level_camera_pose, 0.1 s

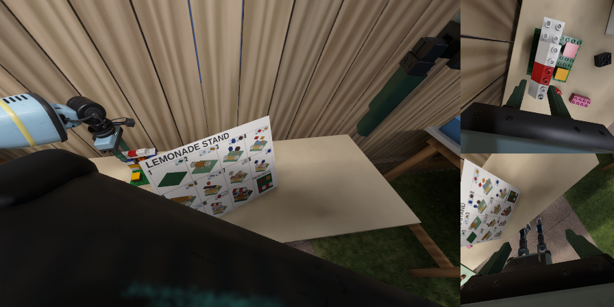R 223 124 122, 0 100 0, 94 0 -34, 110. L -428 489 383, -1 100 0, 21 0 -98, 43. Base. Head 20 52. Camera 1377, 0 79 62, 100 0 0
R556531281500600500594500466110 L393622346499600500521500402043 B500500500 E500500

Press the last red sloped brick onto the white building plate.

L393622346499600500521500402050
